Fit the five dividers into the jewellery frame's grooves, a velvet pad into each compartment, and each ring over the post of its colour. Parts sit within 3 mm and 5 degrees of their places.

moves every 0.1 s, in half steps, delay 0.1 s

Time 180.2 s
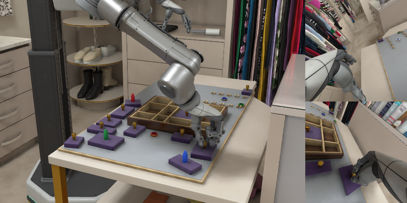C520 R544627504500600500593500536010t517541635i526564634m506570635r489543571e465524531 L530580706500600500400500499103t509510633i525388635m506387635r489387631e484567784

R497498502e472540502
Re475542506
Re477544509
Re482548513
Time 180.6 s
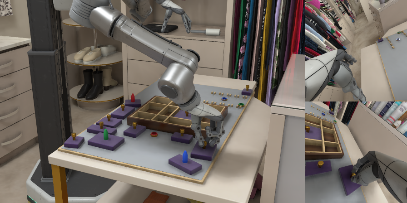C520 R544627504500600500593500536010t517541635i526564634m506570635r489543571e459531531 L530580706500600500400500499103t509510633i525388635m506387635r489387631e484567784

Re483550517
Re485554520
Re490556524
Re495556528
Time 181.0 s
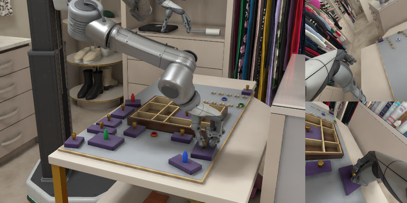C520 R544627504500600500593500536010t517541635i526564634m506570635r489543571e454541534 L530580706500600500400500499103t509510633i525388635m506387635r489387631e484567784

Re503556532
R498488504e501544526
R497468507e490518510
R499446516499506498500
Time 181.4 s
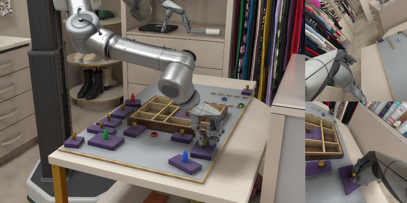C520 R544626505500600501593500536010t517541635i526564634m506570635r489543571e453552540 L530580706500600500400500499103t509510633i525388635m506387635r489387631e484567784

R498432538499516498500
R495434570502530499500
R493446601503548498500
R494462619505560497500e427556532
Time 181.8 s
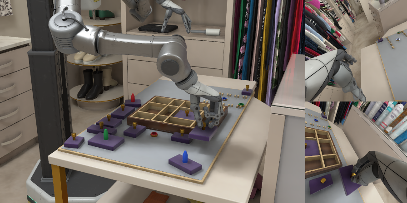C520 R544614514500600500598500521010t517541635i526564634m506570635r489543571e440551537 L530580706500600500400500499103t509510633i525388635m506387635r489387631e484567784

R496478626505568494500e453592565
R496486623507574495500e480610590
R497494617505576497500
R497498613506574498500
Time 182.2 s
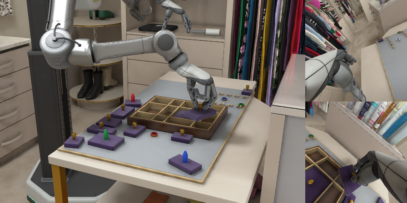C520 R543609539504600503596497471010t517541635i526564634m506570635r489543571e429567548 L530580706500600500400500499103t509510633i525388635m506387635r489387631e484567784

R496500616506574498500
R497502620507574500500
R497506627507572500500
R496512626507566500500
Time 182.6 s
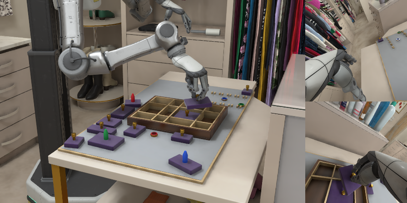C520 R542609562508600505567498426010t517541635i526564634m506570635r489543571e435586573 L530580706500600500400500499103t509510633i525388635m506387635r489387631e484567784

R498518614506554501500
R498522590506538501500e537520587
R499526557504522502500e520510549
R499524530
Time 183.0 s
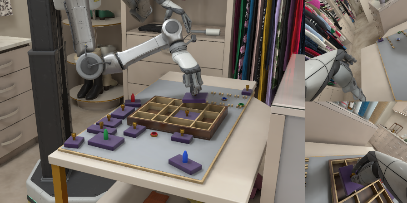C520 R541613582511599505537501407010t517541635i526564634m506570635r489543571e444595597 L530580706500600500400500499103t509510633i525388635m506387635r489387631e484567784

R499518513501502502500
R499508506501500502500
hold
R498498501
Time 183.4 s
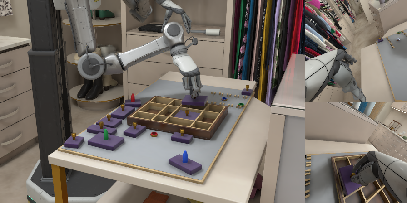C520 R542616585510599506535502406010t517541635i526564634m506570635r489543571e444595600 L530580706500600500400500499103t509510633i525388635m506387635r489387631e484567784

hold
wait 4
R498502501500506500500
R500506500500512500500e510498497
R500508500500512500500
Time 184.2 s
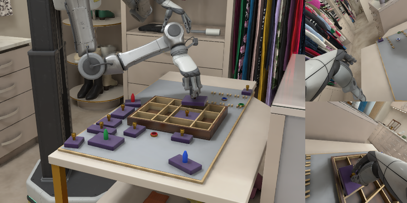C520 R542617585510599506532502405010t517541635i526564634m506570635r489543571e445595601 L530580706500600500400500499103t509510633i525388635m506387635r489387631e484567784

R500508500
R497506500
R490502497
R489502495
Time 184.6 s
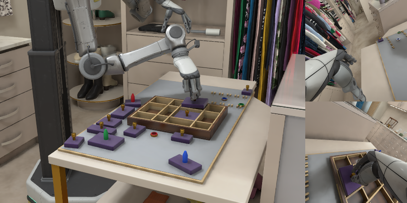C520 R542619585510599505529502404010t517541635i526564634m506570635r489543571e445595601 L530580706500600500400500499103t509510633i525388635m506387635r489387631e484567784

R494504499498500504500
R502506503494500509500
R506508505494500512500
R505510504494500509500
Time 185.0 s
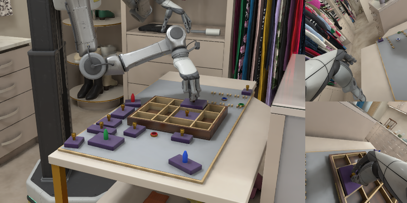C520 R541620585506600503529501404010t517541635i526564634m506570635r489543571e446595601 L530580706500600500400500499103t509510633i525388635m506387635r489387631e484567784

R502508503496500508500
R501508502496500505500
R501508502
R498510501
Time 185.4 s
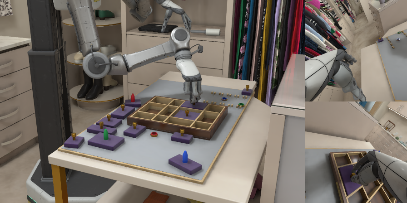C520 R542623585501600500528500404010t517541635i526564634m506570635r489543571e449595601 L530580706500600500400500499103t509510633i525388635m506387635r489387631e484567784

R498510501
R497510500
R497510500
R497508500e503498493
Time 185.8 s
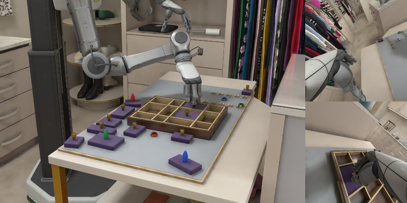C520 R542625585501600500529500404010t517541635i526564634m506570635r489543571e448595602 L530580706500600500400500499103t509510633i525388635m506387635r489387631e484567784

R498504501
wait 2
Rt500501499i499494498
Rt500501500i500499500
Rt500499500i500501500
Rm500501500
